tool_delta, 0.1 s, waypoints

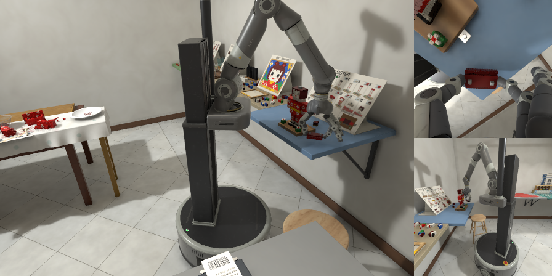R 497 585 1144, 1 100 0, 88 -1 -47, 65, tips 0 -49 176, 30 107 170, 0 39 178, -30 107 170. Base. Camera 1427, -3 45 89, 100 7 0

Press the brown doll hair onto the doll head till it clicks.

R506497472500500500485t500525495i500495504m500464489r500495503 B501500500
